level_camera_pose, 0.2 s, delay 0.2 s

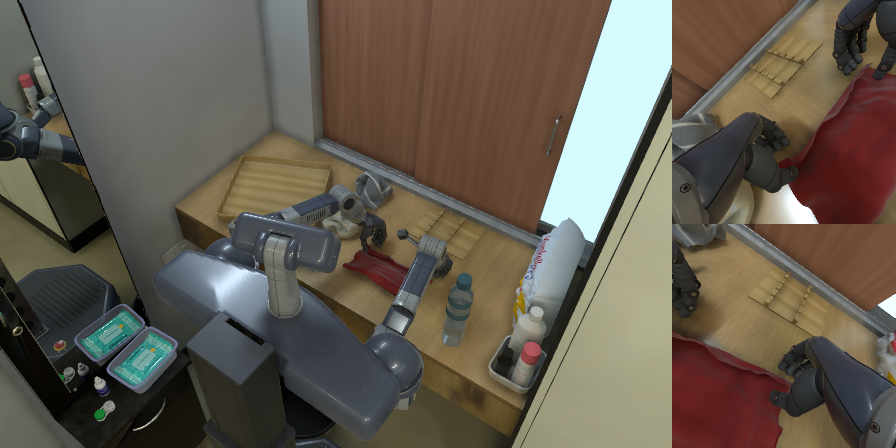R 255 1419 1163, -20 98 -4, 59 15 79, 33, tips 15 22 124, 21 70 126, 4 70 125, -13 69 122, -28 73 110. L 97 1419 1282, -4 98 -20, -83 -14 -54, 33, tips 15 -22 124, 21 -70 126, 4 -71 125, -13 -72 122, -28 -73 110. Base. Camera 2235, -1 72 70, 100 1 0
R564855541480598496559515579033t500500500i500500500m500500500r500500500l500500500 L524855571496598480417486446033t500500500i500500500m500500500r500500500l500500500 B500500500

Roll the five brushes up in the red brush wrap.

R566855544487599506560503580041t500497501i500504500m500506501r501507499l500504499 L527855574506599487416498445041t500502500i500495499m500495500r500497500l501497499
